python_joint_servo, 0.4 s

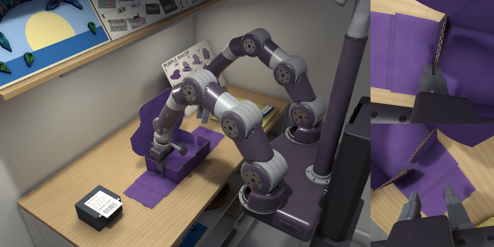R joints 8 35 18 85 22 42 -82, 517 -194 112, 6 25 -97, 85 -52 -8, 41. L joints -9 34 25 89 -3 24 11, 507 126 58, 15 0 -99, 0 -100 0, 2. Torso joints 725. Base. Camera -179 894 962, 49 -67 -56, -82 -57 -3
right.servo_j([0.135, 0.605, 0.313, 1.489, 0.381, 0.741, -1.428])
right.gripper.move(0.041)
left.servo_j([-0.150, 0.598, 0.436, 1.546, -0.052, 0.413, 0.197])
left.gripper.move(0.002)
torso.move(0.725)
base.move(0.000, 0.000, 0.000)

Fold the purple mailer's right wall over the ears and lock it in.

right.servo_j([0.335, 0.603, 0.357, 1.506, 0.696, 0.732, -1.398])
right.gripper.move(0.013)
left.servo_j([-0.106, 0.589, 0.445, 1.555, 0.129, 0.398, -0.004])
left.gripper.move(0.000)
